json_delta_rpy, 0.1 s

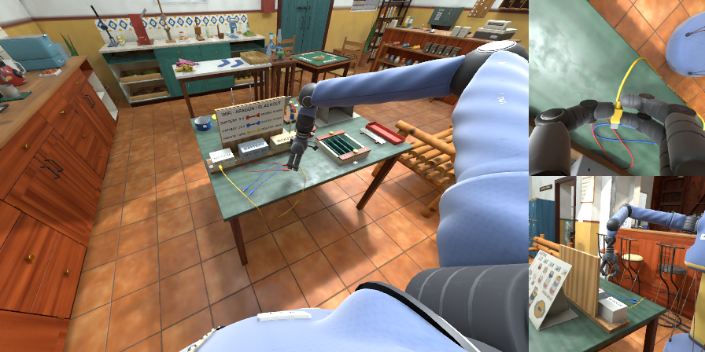R 753 -344 85, -1 6 -100, -76 65 4, 6, tips 0 -15 156, 15 13 160, -15 14 160. Base. Camera 135 -26 710, 67 -17 -72, -24 -97 0

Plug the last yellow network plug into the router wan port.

{"arm": {"position": {"x": 15.4, "y": -14.8, "z": 0.2}, "rotation": {"roll": 0.7, "pitch": 0.2, "yaw": -4.0}, "grip": 0.00}}
